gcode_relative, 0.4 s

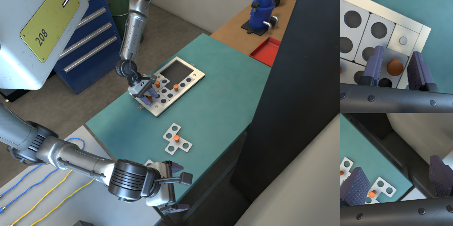R 346 -233 209, 55 15 -82, 26 -97 0, 94. L 152 182 46, 48 -23 -85, -43 -90 0, 40. Base. Camera 420 -378 820, -18 52 -83, 98 14 -12

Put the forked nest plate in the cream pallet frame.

T2 G91 G1 X8.0 Y-31.3 Z54.4 A0.0 B0.0 C1.7 S39.8
